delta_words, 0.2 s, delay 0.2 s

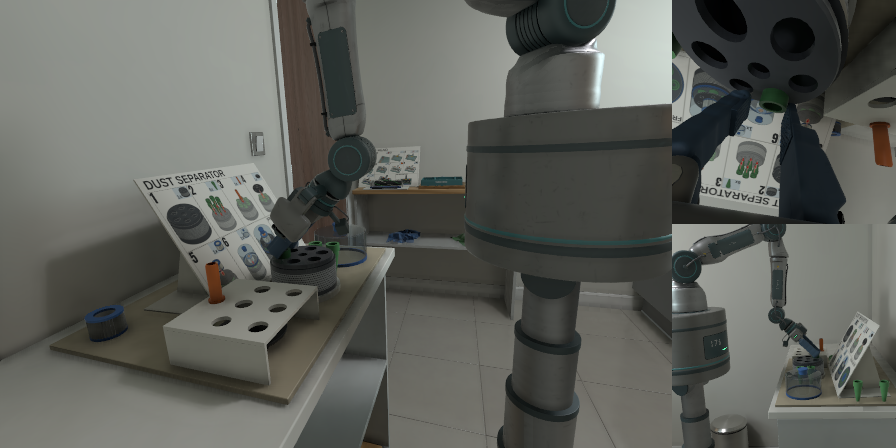R -135 204 660, -66 71 24, -34 0 -94, 41. Base. Camera 1177, -1 23 97, 100 6 0

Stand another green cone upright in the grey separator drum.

R up 41 near 2 tipaway 0
